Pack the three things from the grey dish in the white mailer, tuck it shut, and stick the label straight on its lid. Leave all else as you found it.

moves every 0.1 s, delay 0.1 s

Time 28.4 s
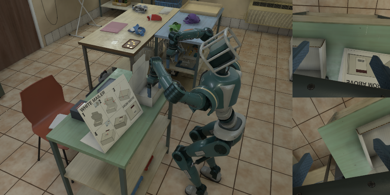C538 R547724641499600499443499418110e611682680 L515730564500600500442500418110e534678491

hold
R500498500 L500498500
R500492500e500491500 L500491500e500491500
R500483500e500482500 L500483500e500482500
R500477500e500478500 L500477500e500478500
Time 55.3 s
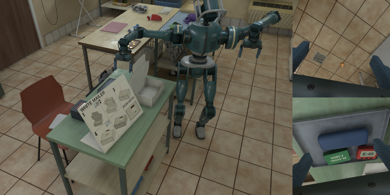C538 R452745650492595470595499470110e484704738 L680708639500600500600500492110e732656693

R469505465498496502500
R476504472498497501500
R483502479498498501500
R491500489
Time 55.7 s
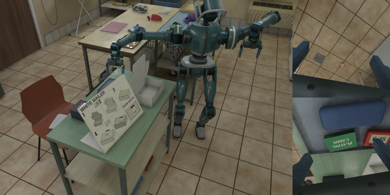C538 R440747637492594467597500475110e482703721 L680708639500600500600500492110e732656693

R498499496
hold
hold
hold
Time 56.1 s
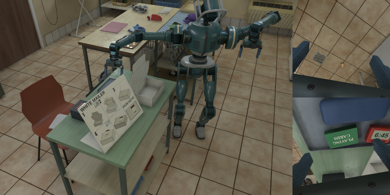C538 R439747635492594467597500475110e482703718 L680708639500600500600500492110e732656693

hold
R499507494500500500495
R497515488
R495521482
R494525480
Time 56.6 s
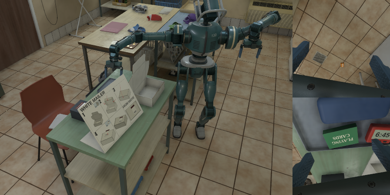C538 R438750632492594467597500475105e482703715 L680708639500600500600500492110e732656693

R495527481
R496526484
R497524490
R498523495
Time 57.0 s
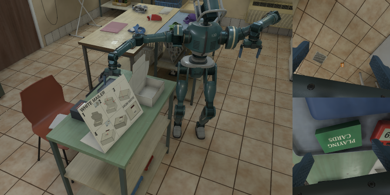C538 R436762624492594467597500475105e483705704 L680708639500600500600500492110e732656693

R499521499
R500518500
R500510500
hold
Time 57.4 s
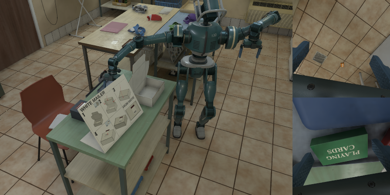C538 R435772623492594467597500475105e484708701 L680708639500600500600500492110e732656693

hold
R500500500500500500477
R500500500
hold
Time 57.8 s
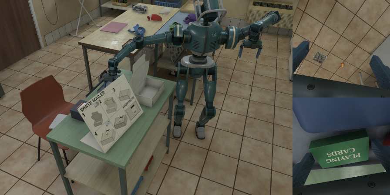C538 R435772623492594467597500475099e484708701 L680708639500600500600500492110e732656693

hold
hold
hold
R500489500
R501477501e498488507
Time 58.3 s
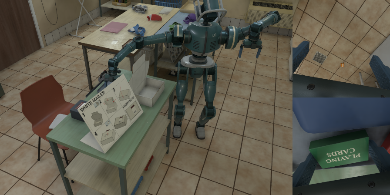C538 R436772623492594467597500475089e484708701 L680708639500600500600500492110e732656693

R505467506500502500500e496486515
R509463513500504500500
R517467524500506500500
R523473533500508500500
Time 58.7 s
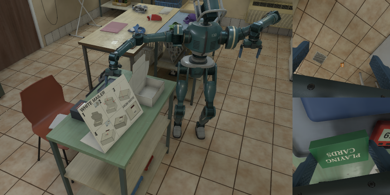C538 R438759625490594467596500472089e483703708 L680708639500600500600500492110e732656693

R527480537500508499500
R529485538500508499500
R530491540501509499500
R530496541501508499500
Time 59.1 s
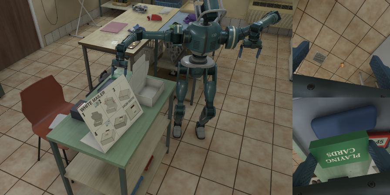C538 R449749641486594468592501461089e482703730 L680708639500600500600500492110e732656693

R531499542500508499500
R531500542500508499500e516505544
R530500541500507499500e518506541
R531500540501507499500e520503540
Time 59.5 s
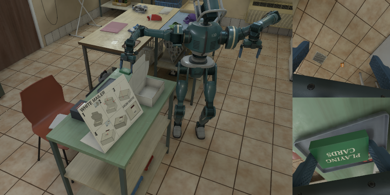C538 R462748660482594470586501449089e488705750 L680708639500600500600500492110e732656693

R531499541501508499500e523503539
R530499541500508499500e526504536
R528499538500507499500e528503535
R525499534501506499500e527502531
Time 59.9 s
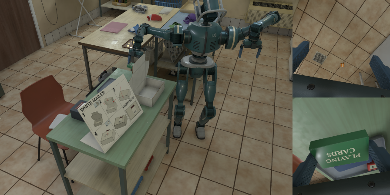C538 R475747678478594472579500439089e498707767 L680708639500600500600500492110e732656693

R520500527501505499500e523503524
R514500519500503499500
R507500509500502499500
R502500503
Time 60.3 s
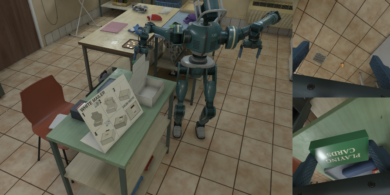C538 R484747690477594474574500433089e509708778 L680708639500600500600500492110e732656693

hold
hold
hold
B501503500
B502508500
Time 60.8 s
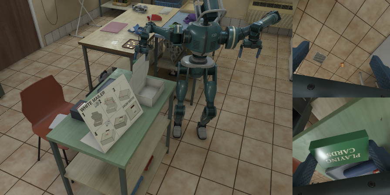C538 R484747691477594475574500433089e509708779 L680708639500600500600500492110e732656693

B503514500
B505519500
B506523500
B507527500
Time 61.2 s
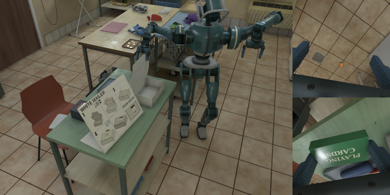C538 R489747689477594474574500433089e515708777 L686708637500600500600500492110e738656691

B508531500
B508533500
B508534500
R500500500 B509535500
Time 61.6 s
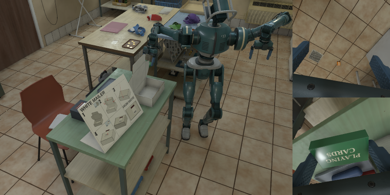C538 R503747685477594475574500433089e528708773 L699708633500600500600500492110e751656687

B509535501
B509533501
B508531500
B507529500
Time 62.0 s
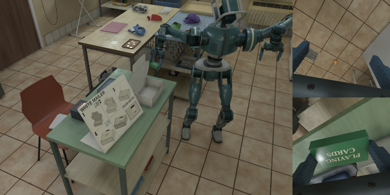C538 R518747680477594475574500433089e543708767 L714708628500600500600500493110e766656682

B506526500
B506521500
B504516500
B503511500
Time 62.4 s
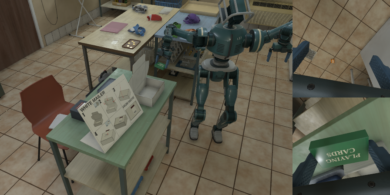C538 R529747676477594475574500433089e554708764 L726708624500600500600500493110e777656679

B501505500
hold
hold
hold
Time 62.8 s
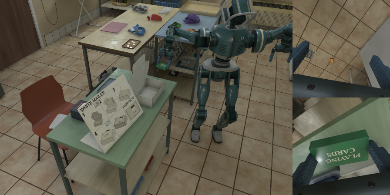C538 R532747675477594475574500433089e557708763 L729708623500600500600500493110e780656678

hold
hold
hold
R497500493500504500500
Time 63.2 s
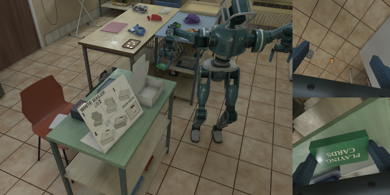C538 R532747675477594475574500433089e557708763 L728708623500600500600500493110e780656678

R494499484500508500500
R491499476501512500500
R489499470500516501500
R486499462500520501500e465495453
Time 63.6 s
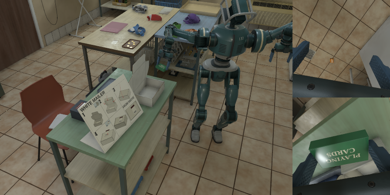C538 R530747669475594478566500425089e549706756 L728708623500600500600500493110e780656678

R484498457500522501500e465496444
R483498454500523501500e470496439
R483498453500525501500
R482498454500525501500
